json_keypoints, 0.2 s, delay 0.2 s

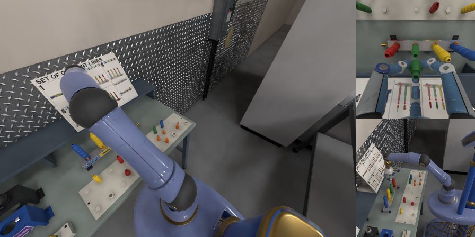R 595 -20 217, -1 0 -100, 49 87 0, 24, tips 0 -19 146, 17 10 146, -17 10 146. Base. Camera -9 90 730, 43 -52 -74, -77 -64 0
{"arm": {"points": [595.9, -20.0, 337.3, 584.5, -39.2, 217.4, 605.9, -1.3, 217.2], "thumb": [0.0, -19.5, 145.5], "index": [17.0, 9.9, 145.6], "middle": [-17.4, 10.3, 145.5]}, "base": [0.0, 0.0, 0.000]}

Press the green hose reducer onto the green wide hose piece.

{"arm": {"points": [595.2, -20.1, 329.2, 588.0, -32.6, 209.2, 602.2, -7.5, 209.2], "thumb": [0.0, -0.3, 135.5], "index": [-8.0, -4.9, 128.7], "middle": [8.5, -5.5, 128.7]}}
